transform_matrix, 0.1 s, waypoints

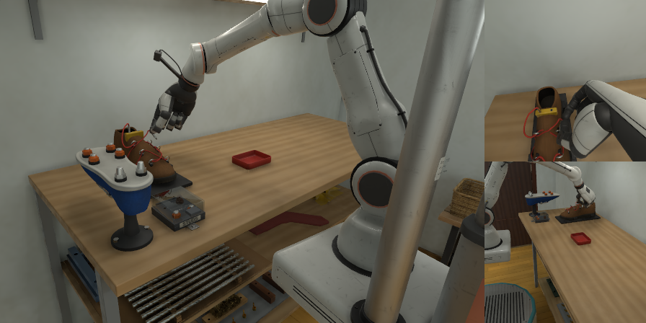R 721 239 120, -8 54 -84, 93 -27 -27, 0, tips 25 54 154, 27 76 157, 9 63 91, -15 59 82, -31 59 74. Base. Camera -253 597 445, 75 -55 -37, -58 -82 4
matrix: 0.369 0.926 -0.082 0.721 0.796 -0.269 0.543 0.239 0.480 -0.265 -0.836 0.120; gripper: 0.000; thumb: 0.025 0.054 0.154; index: 0.027 0.076 0.157; middle: 0.009 0.063 0.091; ring: -0.015 0.059 0.082; little: -0.031 0.059 0.074
base: 0.000 0.000 0.000

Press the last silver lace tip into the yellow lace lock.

matrix: 0.558 0.830 -0.011 0.721 0.735 -0.487 0.472 0.247 0.387 -0.271 -0.881 0.124; thumb: 0.025 0.058 0.153; index: 0.027 0.073 0.155; middle: 0.009 0.062 0.092; ring: -0.015 0.060 0.082; little: -0.030 0.059 0.075
